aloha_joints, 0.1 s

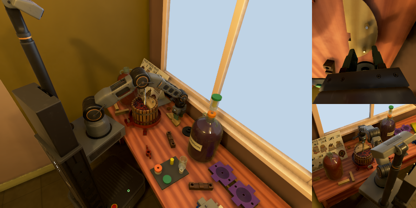R joints 32 56 74 0 51 -110, 536 -295 52, -1 1 -100, 98 -21 -1, 40. Torso joints 477. Base. Camera -303 -705 874, 64 47 -61, 60 -80 2
[0.555, 0.976, 1.284, 0.000, 0.892, -1.915, 0.42, 0.477, 0.000, 0.000, 0.000]

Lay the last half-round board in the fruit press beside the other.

[0.555, 1.013, 1.275, 0.000, 0.863, -1.915, 0.00, 0.477, 0.000, 0.000, 0.000]
